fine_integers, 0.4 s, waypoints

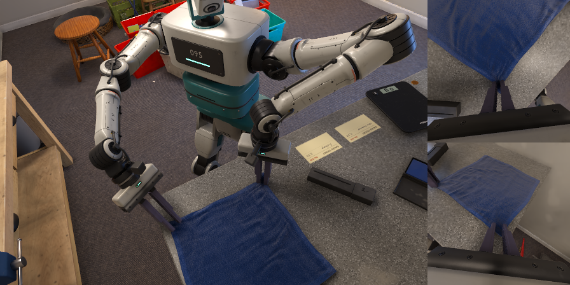R 572 200 20, 0 63 -77, 100 0 0, 19. L 320 338 15, 1 0 -100, 28 -96 1, 10. Camera 743 556 741, -48 -44 -75, -57 81 -11
57201,20021,1959,-18199,-18279,-6513,1852,31988,33751,1539,31069,4375,122,1015

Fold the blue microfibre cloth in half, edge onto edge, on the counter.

57182,20122,1558,-18257,-18324,-6430,512,31942,33822,1296,31071,4382,26,462
